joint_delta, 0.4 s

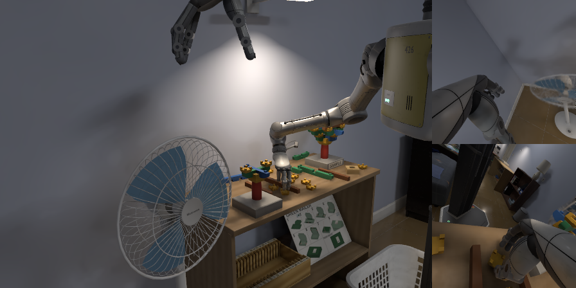R joints -11 54 0 89 93 -82 -99, 331 -534 45, 0 2 -100, 2 100 2, 40, tips 14 23 134, 25 79 135, 7 79 135, -11 43 71. L joints -49 136 71 116 92 -63 63, 599 268 630, 0 0 -100, -100 0 0, 104, tips 9 10 133, 25 -112 135, 6 -113 135, -11 -113 131. Torso joints 888. Base. Camera 585 893 629, 3 -97 -26, -100 -2 -5

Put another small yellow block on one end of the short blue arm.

R506491490486486509498505t500497500i500501500m500502500r500500500 L500500500499500500500500 B500500500
